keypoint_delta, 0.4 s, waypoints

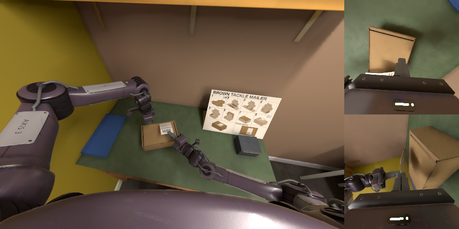R -14 615 332, -64 17 75, 3 98 -19, 0. L -145 609 408, 0 100 0, -34 0 94, 0. Base. Head 2 52. Camera 759, 0 79 61, 100 0 0

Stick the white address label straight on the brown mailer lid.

R468535495499501500499501500 L557529506499500504503500496 B500500500 E500500
